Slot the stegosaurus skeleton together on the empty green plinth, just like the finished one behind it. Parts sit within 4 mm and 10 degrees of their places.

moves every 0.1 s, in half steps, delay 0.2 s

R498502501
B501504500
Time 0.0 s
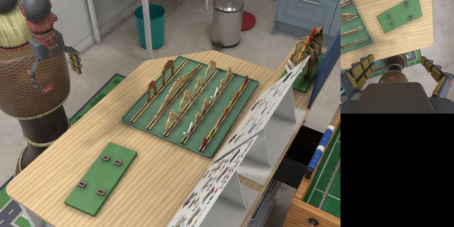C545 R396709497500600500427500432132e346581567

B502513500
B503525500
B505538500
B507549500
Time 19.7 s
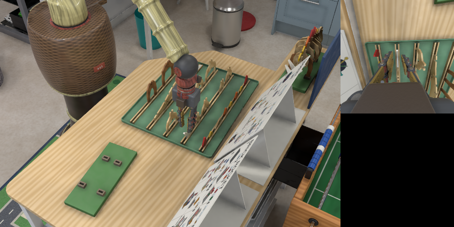C545 R503771502501600500414500551026e445637561

R497538502
R498526501
R498512501
hold
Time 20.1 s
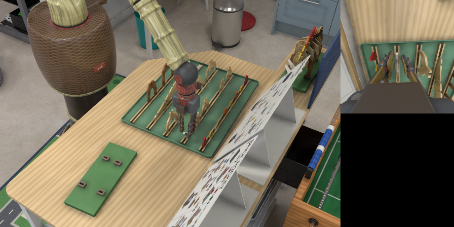C545 R503780502500600501414500551026e447643559

hold
R498500501500500500474
hold
hold
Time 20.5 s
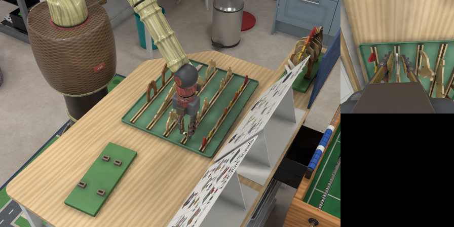C545 R503781502501600500414500551026e447644559

hold
hold
hold
hold
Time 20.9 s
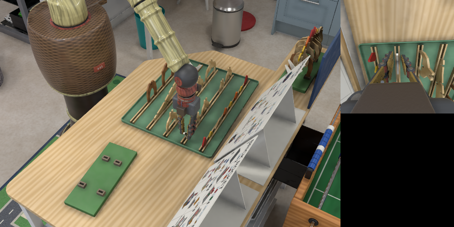C545 R503781502500600500414500551022e447644559

hold
hold
hold
hold
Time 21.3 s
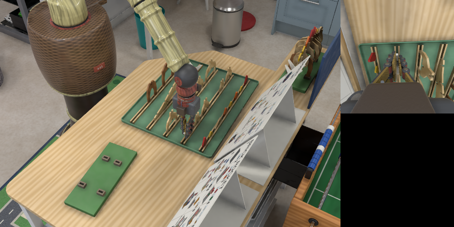C545 R503781502500600500414500551005e447644559

hold
R497482499
R498460501
R500430507500498500500
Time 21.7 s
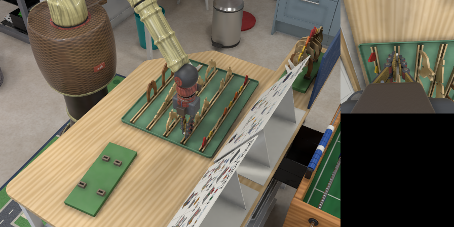C545 R503781503500600500414500551005e447644559

R501414516500492500500
R501412530500480500500
R503426547501468502500
R507442560501464502500
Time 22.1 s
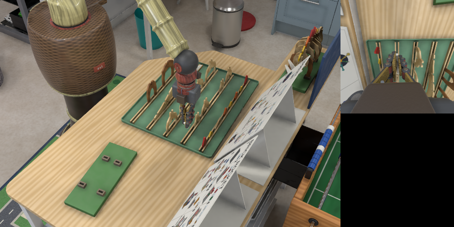C545 R504765505501600500412501547005e444634563

R509454566501462502500
R509466574501462502500
R509474576502462499500
R509482581502462499500
